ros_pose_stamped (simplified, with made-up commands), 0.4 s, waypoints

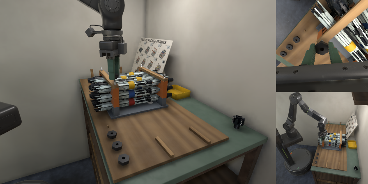R 329 -453 191, 0 1 -100, 99 11 0, 30. Base. Camera -151 -734 343, 87 34 -37, 37 -93 1
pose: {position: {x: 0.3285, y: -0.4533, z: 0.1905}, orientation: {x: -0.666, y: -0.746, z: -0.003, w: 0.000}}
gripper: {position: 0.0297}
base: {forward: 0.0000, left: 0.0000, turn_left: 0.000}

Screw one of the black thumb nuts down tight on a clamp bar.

pose: {position: {x: 0.3293, y: -0.4533, z: 0.1746}, orientation: {x: -0.666, y: -0.746, z: -0.003, w: 0.000}}
gripper: {position: 0.0001}
